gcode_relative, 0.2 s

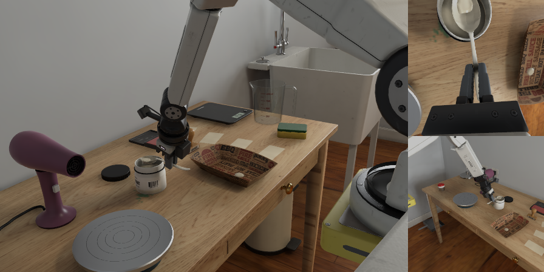R 636 -196 99, 35 -26 -90, -4 -96 26, 7. Camera 87 416 501, 55 -75 -38, -81 -58 -3

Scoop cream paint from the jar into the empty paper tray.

G91 G1 X0.0 Y0.4 Z9.5 A-1.3 B-1.2 C0.1 S4.1
